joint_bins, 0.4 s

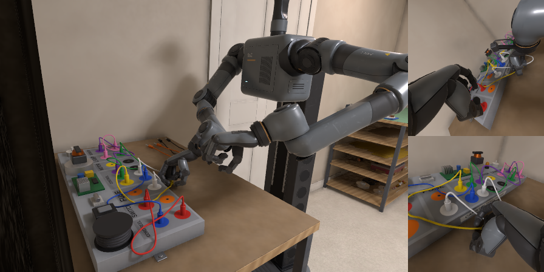R joints 46 3 -80 72 6 -83 147, 538 143 10, 28 37 -89, 65 -75 -11, 5, tips 17 31 108, 25 61 109, 6 44 75, -13 39 65. L joints -27 82 -8 112 -32 9 92, 485 334 148, 38 -13 -92, -77 50 -39, 9, tips 17 -29 108, 26 -64 109, 6 -44 75, -13 -40 67. Torso joints 752. Base. Camera 763 863 408, -40 -87 -28, -91 41 4

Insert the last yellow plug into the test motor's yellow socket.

128 128 128 128 128 128 128 13 128 128 128 128 128 128 128 128 128 128 129 129 130 128 127 128 128 128 128 23 128 128 128 128 128 128 128 128 128 128 128 128 128 128 128 128
